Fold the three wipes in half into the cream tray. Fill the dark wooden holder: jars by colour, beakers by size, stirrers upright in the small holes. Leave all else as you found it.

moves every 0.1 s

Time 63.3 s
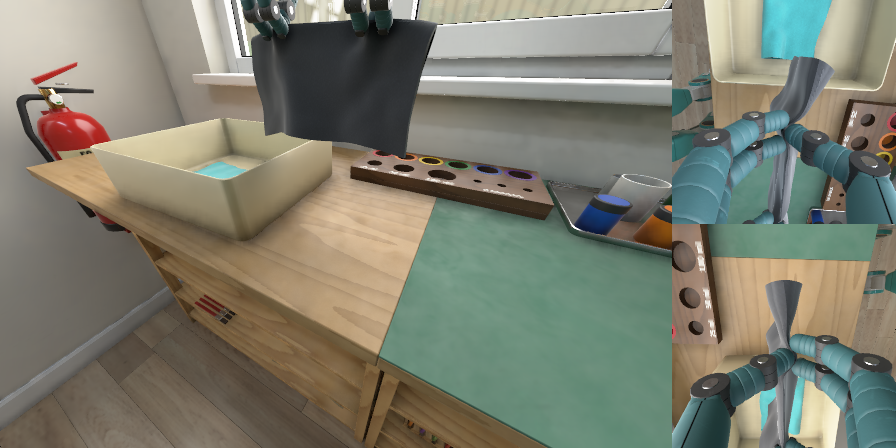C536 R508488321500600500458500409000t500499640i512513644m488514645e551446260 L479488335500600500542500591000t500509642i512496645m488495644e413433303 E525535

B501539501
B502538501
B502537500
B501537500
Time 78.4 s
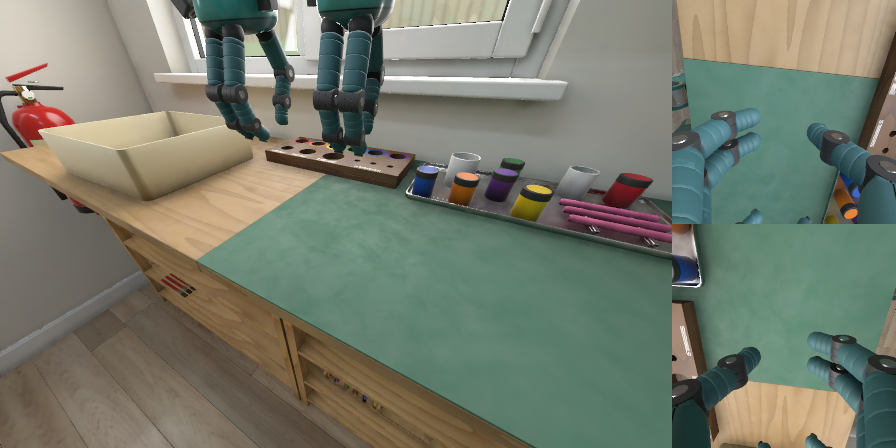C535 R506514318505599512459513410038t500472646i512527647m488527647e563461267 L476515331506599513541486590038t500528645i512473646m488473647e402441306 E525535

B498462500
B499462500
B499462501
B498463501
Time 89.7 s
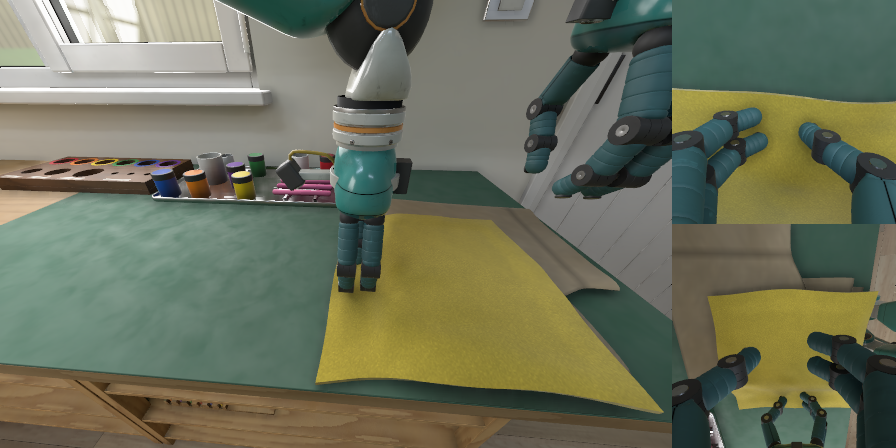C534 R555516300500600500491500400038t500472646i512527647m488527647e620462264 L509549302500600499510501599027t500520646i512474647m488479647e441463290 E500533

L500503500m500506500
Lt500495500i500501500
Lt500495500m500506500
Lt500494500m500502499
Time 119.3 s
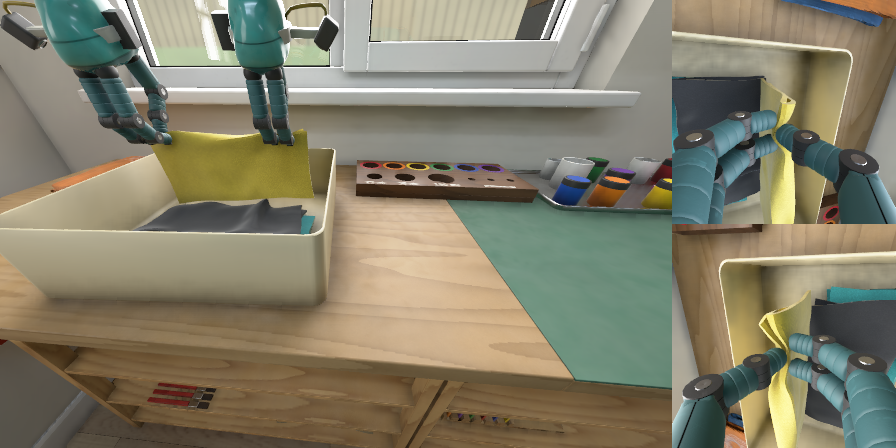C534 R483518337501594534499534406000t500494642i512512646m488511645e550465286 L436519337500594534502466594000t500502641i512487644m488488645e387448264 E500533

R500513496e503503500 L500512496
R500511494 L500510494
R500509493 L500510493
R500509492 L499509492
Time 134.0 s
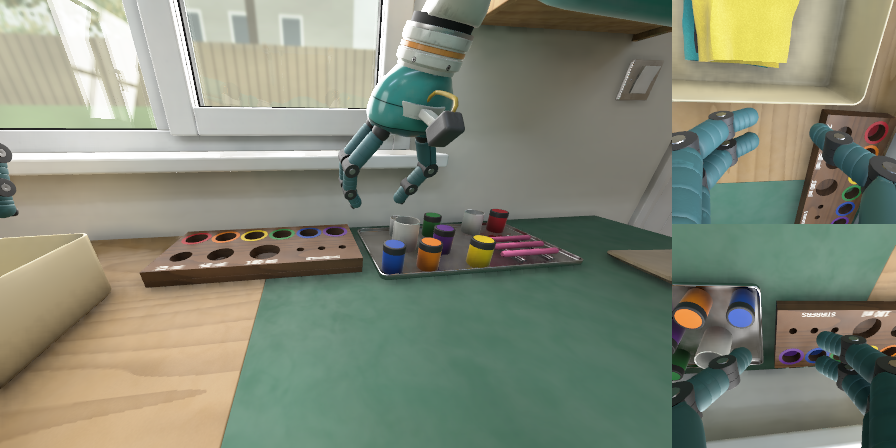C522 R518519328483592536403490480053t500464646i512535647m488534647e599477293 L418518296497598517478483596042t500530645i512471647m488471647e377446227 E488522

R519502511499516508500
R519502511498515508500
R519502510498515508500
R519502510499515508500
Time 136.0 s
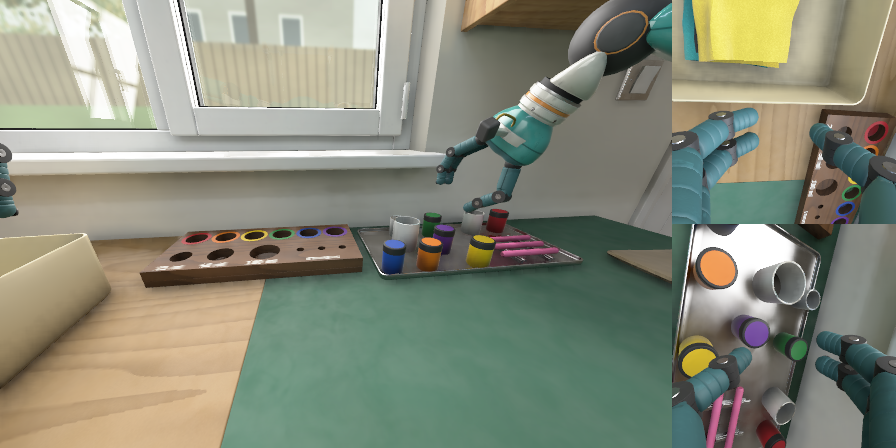C522 R560524353469583546466445576053t500464646i512535647m488534647e627482271 L418518296497598517478483596042t500530645i512471647m488471647e377446227 E488522

R518504513496513510500e504499495
R518504513496513510500
R519504513496513511500
R519504513495513511500
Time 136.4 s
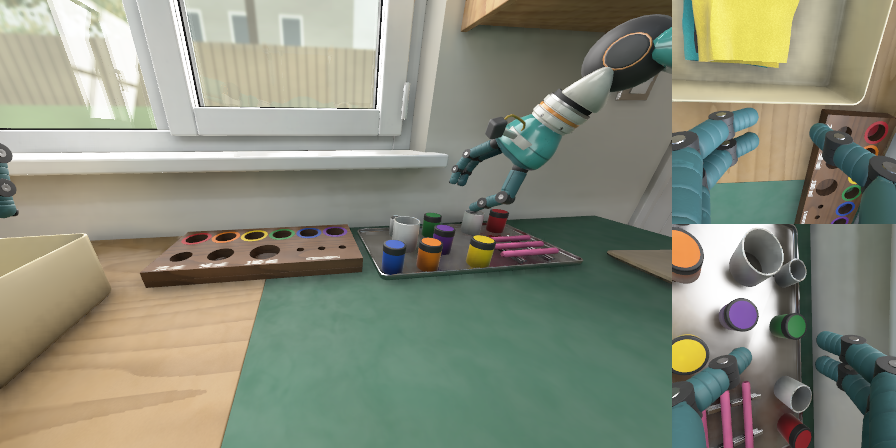C522 R568526359465581548491447584053t500464646i512535647m488534647e628482268 L418518296497598517478483596042t500530645i512471647m488471647e377446227 E488522

R519504513495513510500
R518504513496514510500
R518504512496514510500
R519504512495513510500
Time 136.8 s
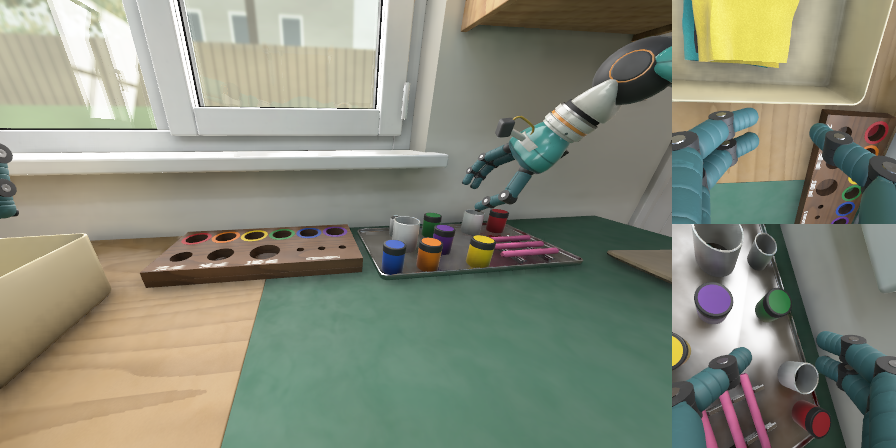C522 R576527364462578550517453587053t500464646i512535647m488534647e629484268 L418518296497598517478483596042t500530645i512471647m488471647e377446227 E488522

R519504513495512511500
R518505514494512511500
R518505514494512511500
R518505514494512511500
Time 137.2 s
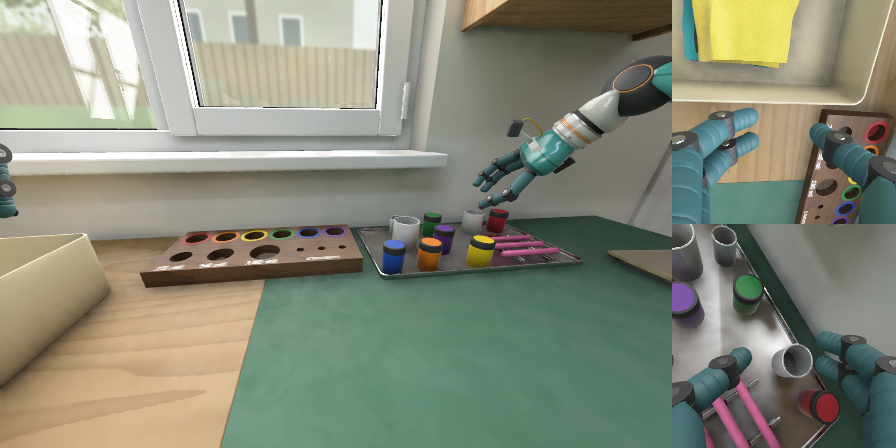C522 R584530370458576550540466585053t500464646i512535647m488534647e627488269 L418518296497598517478483596042t500530645i512471647m488471647e377446227 E488522

R519505514494513510500
R518505514494512510500
R518505514494512511500
R518506514494512511500
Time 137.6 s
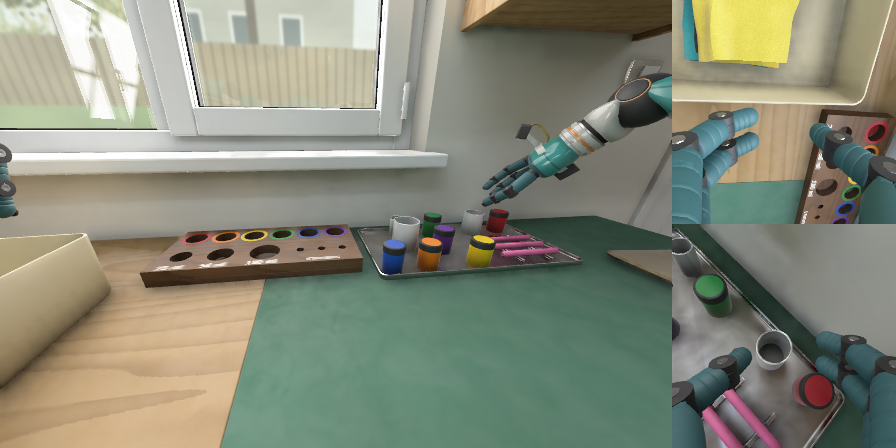C522 R591531376455574550557480580053t500464646i512535647m488534647e624491272 L418518296497598517478483596042t500530645i512471647m488471647e377446227 E488522

R518505514494512510500
R516504512495511509500
R513504510495509508500
R510503507496507506500
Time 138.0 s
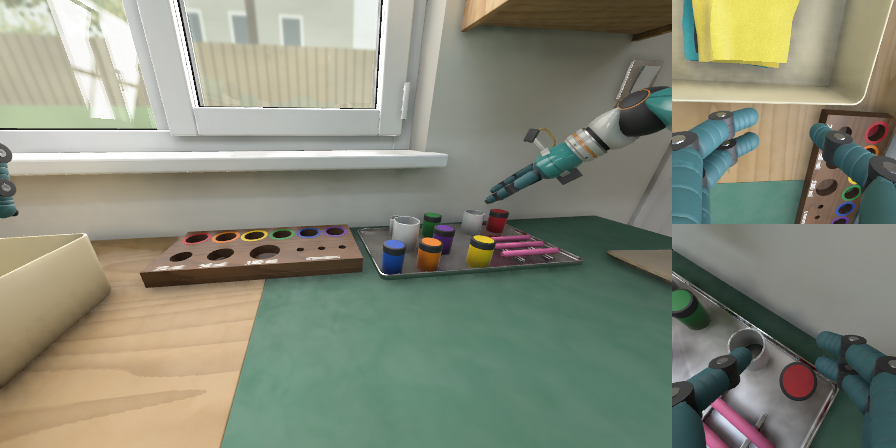C522 R598533381452571552572498569053t500464646i512535647m488534647e619492276 L418518296497598517478483596042t500530645i512471647m488471647e377446227 E488522

R506502505498504504500
hold
R500500500500501500500
R500500500
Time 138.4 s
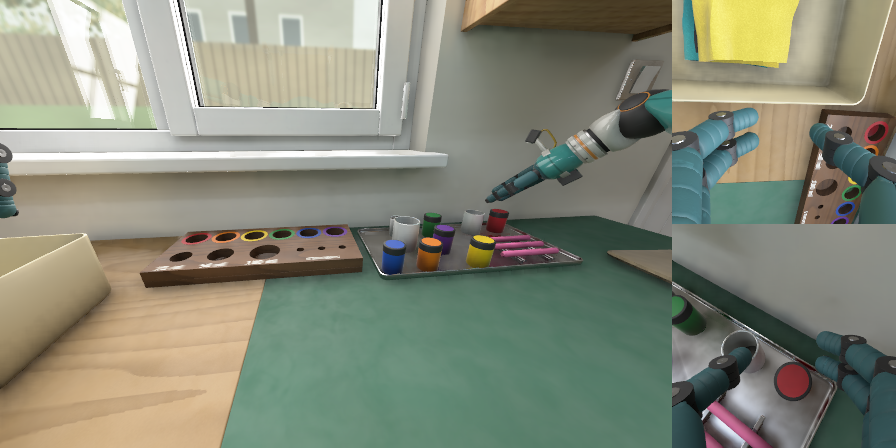C522 R599534382452571552574500567053t500464646i512535647m488534647e617492278 L418518296497598517478483596042t500530645i512471647m488471647e377446227 E488522

hold
hold
R501501500
R503502499
R505505497
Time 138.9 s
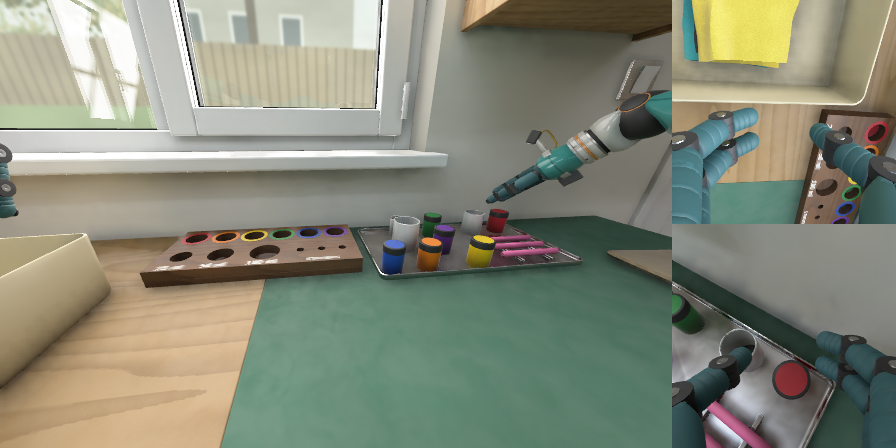C522 R600534382453571552574500567053t500464646i512535647m488534647e617492278 L418518296497598517478483596042t500530645i512471647m488471647e377446227 E488522

R507507496
R508509496
R507510497
R505511497
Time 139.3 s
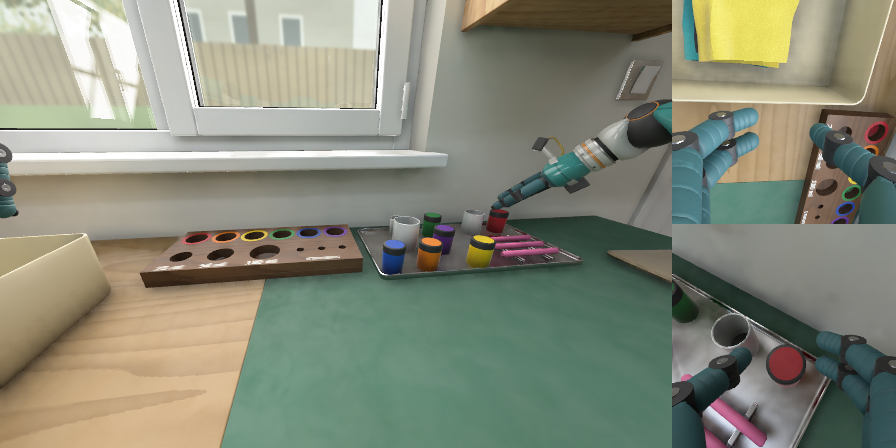C522 R603538380452571552574500567053t500464646i512535647m488534647e618494276 L418518296497598517478483596042t500530645i512471647m488471647e377446227 E488522

R504511498
R502512499
R500512500
R500510500
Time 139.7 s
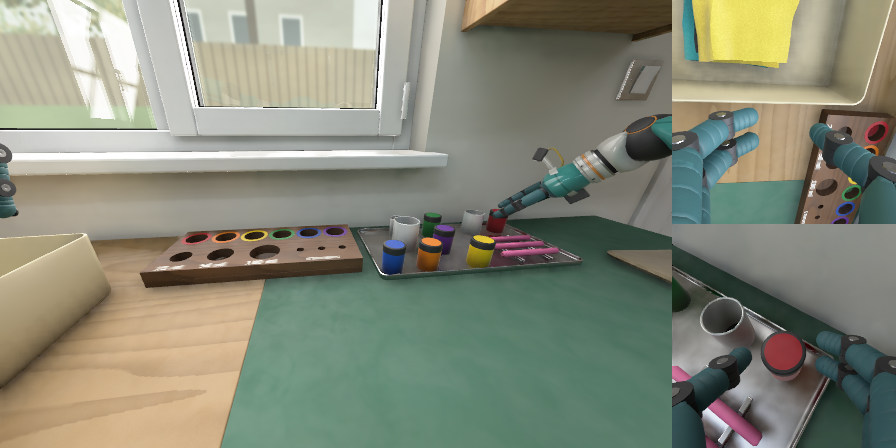C522 R604543380452571552574500567053t500464646i512535647m488534647e617496276 L418518296497598517478483596042t500530645i512471647m488471647e377446227 E488522

R500509500
R500507500
R500504500
hold
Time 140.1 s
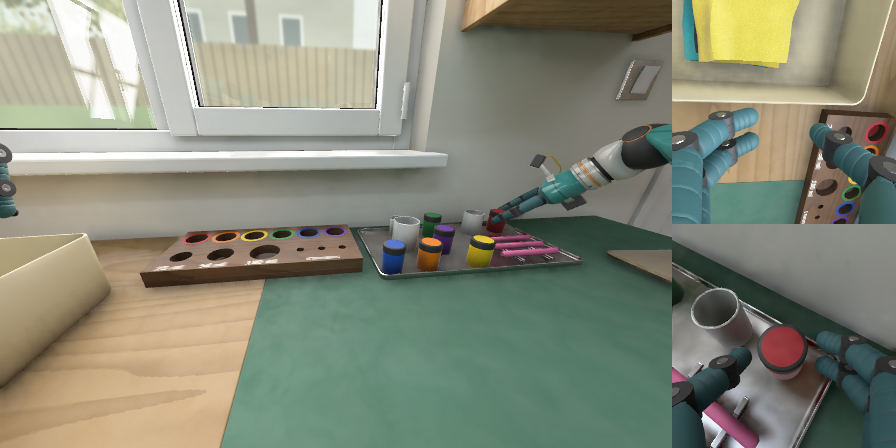C522 R604546380452571552574500567053t500464646i512535647m488534647e616498277 L418518296497598517478483596042t500530645i512471647m488471647e377446227 E488522

hold
Rt500504500i500495500m500495500
Rt500505500
Rt500505500i500494500m500495500
Rt500505500i500494500m500494500
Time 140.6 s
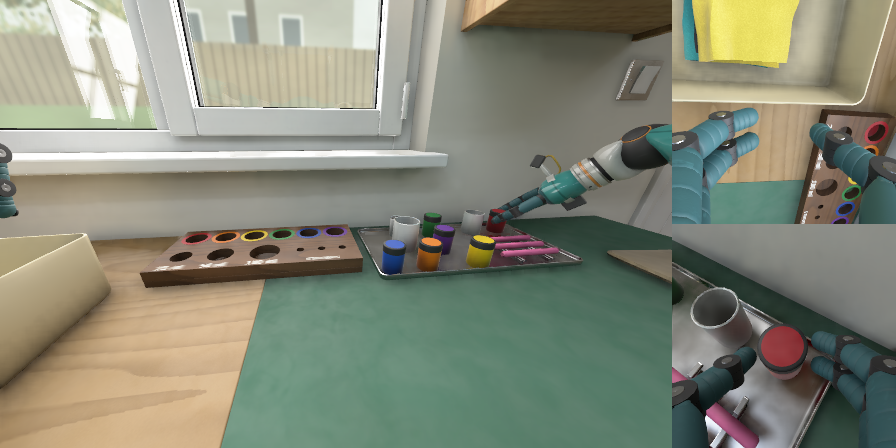C522 R604546380452571552574500567044t500469646i512530647m488530647e616498276 L418518296497598517478483596042t500530645i512471647m488471647e377446227 E488522

Rt500505500i500494500m500494500
Rt500505500i500494500m500494500
Rt500505500i500494500m500494500
Rt500501500i500494500m500494500
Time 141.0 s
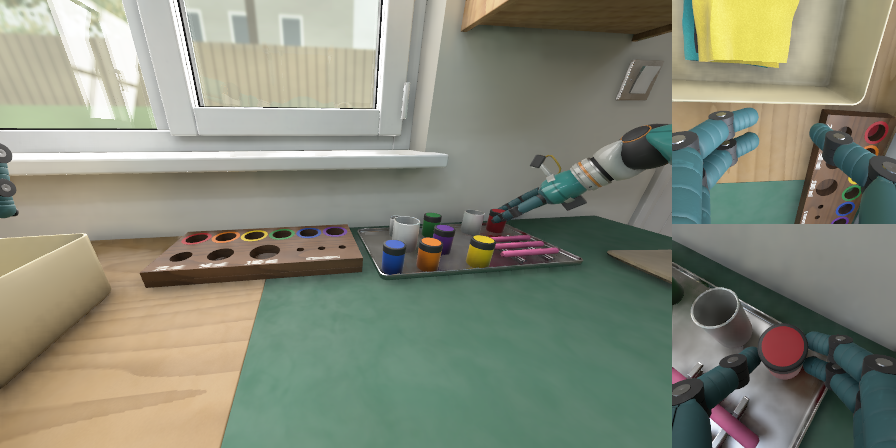C522 R604546380452571552574500567034t500473646i512525647m488523647e616498277 L418518296497598517478483596042t500530645i512471647m488471647e377446227 E488522

Ri500499500m500494500
Rt500503499i500497499m500498499
Rt500508498i500496498m500498499
Rt500512497i500493498m500496498
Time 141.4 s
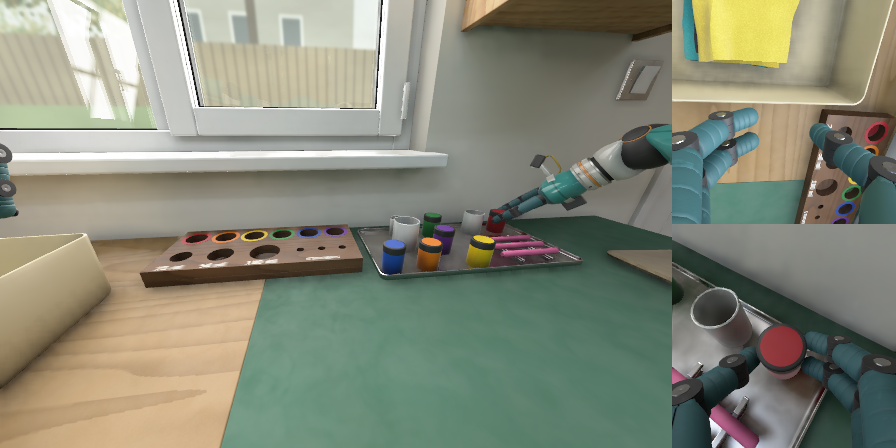C522 R604546380453571552574500567033t500473646i512524647m488522647e616498277 L418518296497598517478483596042t500530645i512471647m488471647e377446227 E488522

Ri500492498m500494498
hold
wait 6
R500498500
R500496500
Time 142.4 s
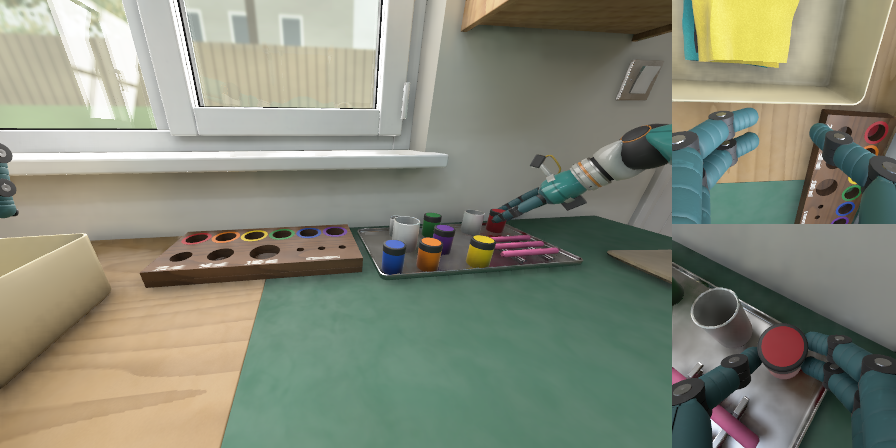C522 R604546380452571552574500567032t500474646i512524647m488522647e616498276 L418518296497598517478483596042t500530645i512471647m488471647e377446227 E488522

R500491500
R500487500
R500482499
R499479497e510488495
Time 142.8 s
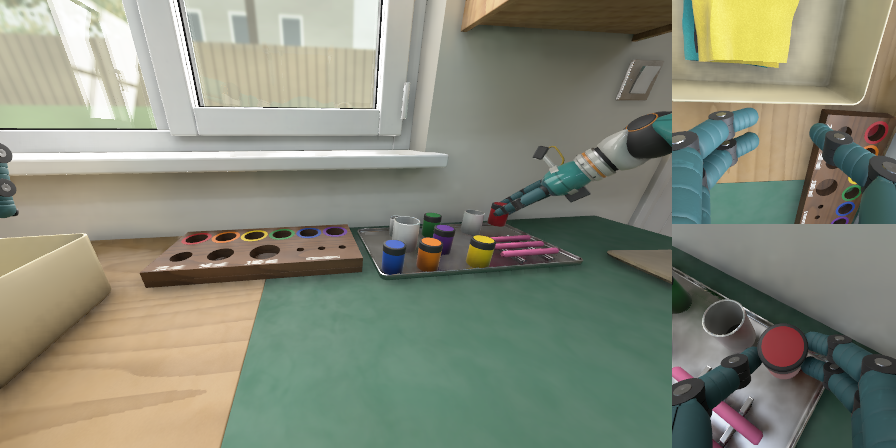C522 R604540380453571552574500567032t500474646i512524647m488522647e618495276 L418518296497598517478483596042t500530645i512471647m488471647e377446227 E488522

R497477494
R493476491
R487479488500499500500
R479482487
